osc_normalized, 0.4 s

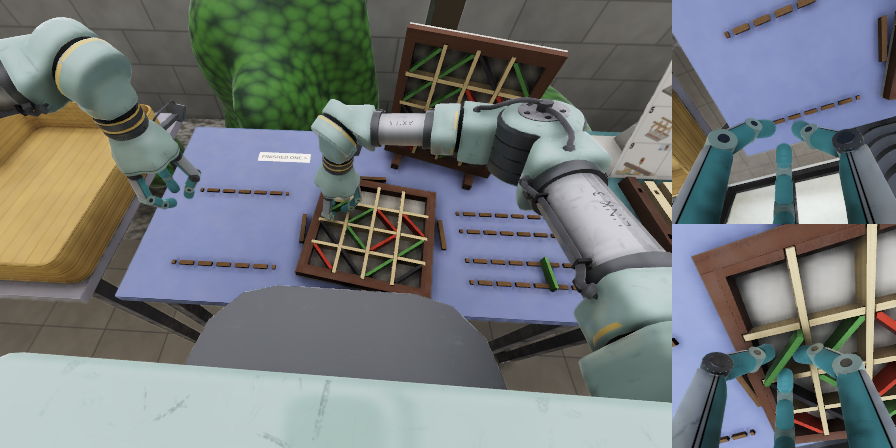R 499 34 39, 2 2 -100, -80 -60 -3, 22, tips 0 -20 147, 15 10 146, -16 11 146. L 414 328 176, 0 0 -100, 21 -98 0, 21, tips 0 18 147, 17 -9 147, -16 -9 147. Base. Camera 96 7 599, 54 4 -84, 7 -100 0

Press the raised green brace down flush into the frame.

[-0.004, -0.007, 0.047, 0.000, 0.000, 0.000, 0.67, 0.000, 0.000, 0.000, -0.005, -0.006, 0.002, 0.007, -0.011, 0.007, 0.000, 0.000, 0.000, 0.000, 0.000, 0.000, 0.71, 0.000, 0.000, 0.000, 0.000, 0.000, 0.000, 0.000, 0.000, 0.000, 0.000, 0.000, 0.000]
